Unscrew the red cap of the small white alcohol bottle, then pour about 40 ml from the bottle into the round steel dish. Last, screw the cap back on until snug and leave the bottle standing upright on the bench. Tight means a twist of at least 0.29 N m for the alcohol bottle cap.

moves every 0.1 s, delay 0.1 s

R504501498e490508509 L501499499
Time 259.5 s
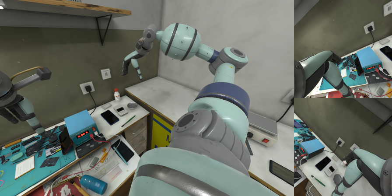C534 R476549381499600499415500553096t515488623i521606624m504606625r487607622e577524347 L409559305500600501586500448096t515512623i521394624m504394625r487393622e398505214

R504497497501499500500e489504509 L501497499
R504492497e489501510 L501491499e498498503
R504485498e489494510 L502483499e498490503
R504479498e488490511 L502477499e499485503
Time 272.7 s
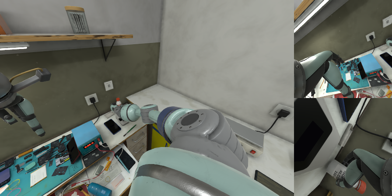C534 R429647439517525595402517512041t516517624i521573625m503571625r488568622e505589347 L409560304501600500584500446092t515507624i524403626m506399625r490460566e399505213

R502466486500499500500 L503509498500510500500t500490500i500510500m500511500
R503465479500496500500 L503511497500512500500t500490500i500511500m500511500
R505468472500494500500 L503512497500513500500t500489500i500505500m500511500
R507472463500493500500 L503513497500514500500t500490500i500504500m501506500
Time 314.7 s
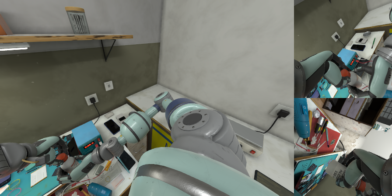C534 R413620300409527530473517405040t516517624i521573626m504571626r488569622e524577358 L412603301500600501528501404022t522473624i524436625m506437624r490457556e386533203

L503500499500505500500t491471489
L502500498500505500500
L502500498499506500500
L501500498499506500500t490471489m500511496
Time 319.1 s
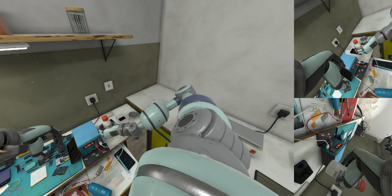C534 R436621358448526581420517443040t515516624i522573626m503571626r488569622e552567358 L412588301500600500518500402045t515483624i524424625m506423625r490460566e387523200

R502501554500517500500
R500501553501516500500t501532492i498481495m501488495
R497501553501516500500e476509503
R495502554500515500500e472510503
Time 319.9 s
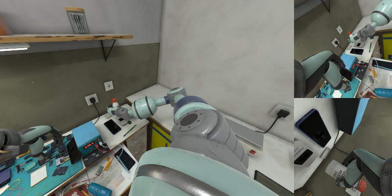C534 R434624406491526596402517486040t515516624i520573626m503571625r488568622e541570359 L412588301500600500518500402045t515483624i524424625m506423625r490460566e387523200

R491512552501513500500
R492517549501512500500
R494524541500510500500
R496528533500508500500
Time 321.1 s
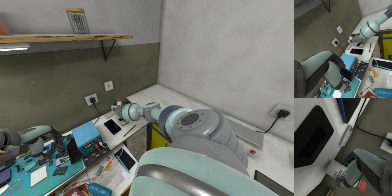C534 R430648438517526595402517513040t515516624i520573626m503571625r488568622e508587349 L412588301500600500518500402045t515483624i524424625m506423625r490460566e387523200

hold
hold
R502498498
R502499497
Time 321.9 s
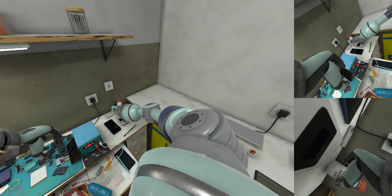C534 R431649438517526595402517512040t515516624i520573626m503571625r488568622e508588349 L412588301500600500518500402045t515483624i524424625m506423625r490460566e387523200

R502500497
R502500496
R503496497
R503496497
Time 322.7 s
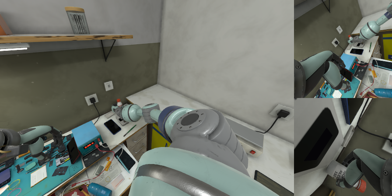C534 R431650438517526595402517512040t515516625i520572626m503570625r488568622e507588348 L412588301500600500518500402045t515483624i524424625m506423625r490460566e387523200

Rt501527494i501485496m501491497r500498500
Rt500510499i500494499m500497499r500499500
Rt500499500i499500500m499500500r500501500
Ri499501500m500501500
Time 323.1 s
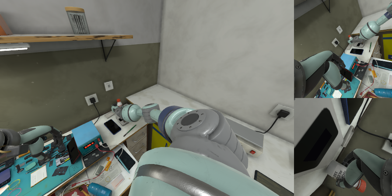C534 R430650438517526595402517512042t515515625i521573626m504571625r487569622e507588348 L412588301500600500518500402045t515483624i524424625m506423625r490460566e387523200

Rm500501500r500501500
Rt500501500i500501500m500501500r500502500
Rt500498500i500503500m500503500r500503500
Rt500495500i500507500m500507500r500508500
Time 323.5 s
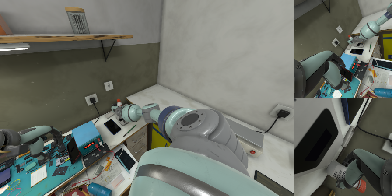C534 R431650438517526595402517512045t515513625i520575626m503573625r487570622e507588348 L412588301500600500518500402045t515483624i524424625m506423625r490460566e387523200

Rt500494500i501509500m501510500r500513500
Rt500493500i501510500m501511500r500514500
Rt500497500i501506500
hold
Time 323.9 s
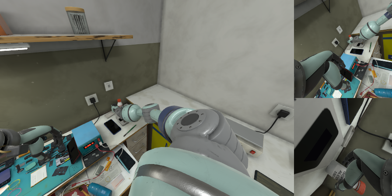C534 R431650438517526595402517512063t515506625i521585626m504584625r487585622e507588348 L412588301500600500518500402045t515483624i524424625m506423625r490460566e387523200

R502496496t500501500
R502495493
R501493489
R500487481
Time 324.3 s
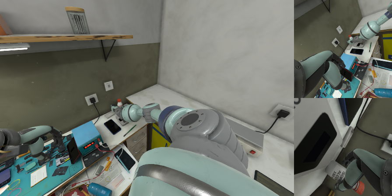C534 R430649437517526595402517512064t515507625i521586626m504586625r487587622e508588349 L412588301500600500518500402045t515483624i524424625m506423625r490460566e387523200

R499481475
R498475473
R498470474
R498471478
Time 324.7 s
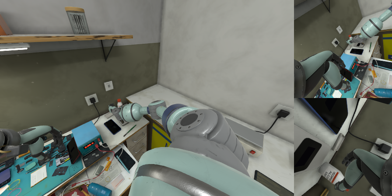C534 R429641427516526595402517512064t515507625i521586626m504586625r487587622e516586352 L412588301500600500518500402045t515483624i524424625m506423625r490460566e387523200

R499476484
R500483490
R501489494
R501494496
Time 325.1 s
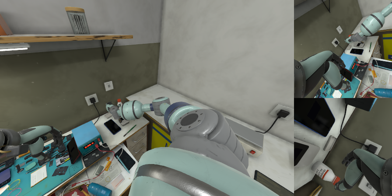C534 R428632421516526595402517512064t515507625i521586626m504586625r487587622e521582355 L412588301500600500518500402045t515483624i524424625m506423625r490460566e387523200

hold
hold
hold
hold
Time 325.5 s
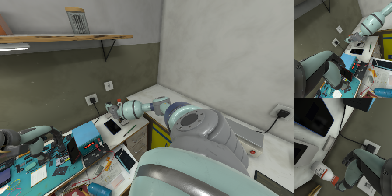C534 R428631421516526595402517512064t515507625i521586626m504586625r487587622e521582355 L412588301500600500518500402045t515483624i524424625m506423625r490460566e387523200

hold
hold
hold
hold
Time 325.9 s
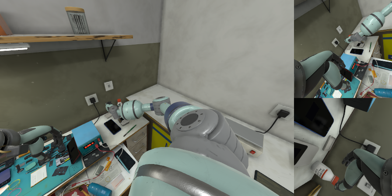C534 R428631421516526595402517512064t515507625i521586626m504586625r487587622e521582355 L412588301500600500518500402045t515483624i524424625m506423625r490460566e387523200

hold
hold
hold
hold
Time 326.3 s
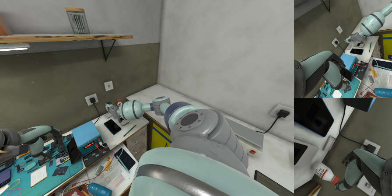C534 R428631421516526595402517512064t515507625i521586626m504586625r487587622e521582355 L412588301500600500518500402045t515483624i524424625m506423625r490460566e387523200

hold
hold
hold
hold
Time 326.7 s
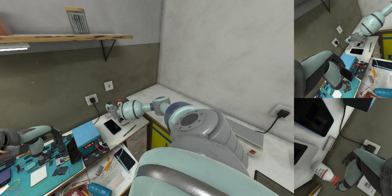C534 R428631421516526595402517512064t515507625i521586626m504586625r487587622e521582355 L412588301500600500518500402045t515483624i524424625m506423625r490460566e387523200

done
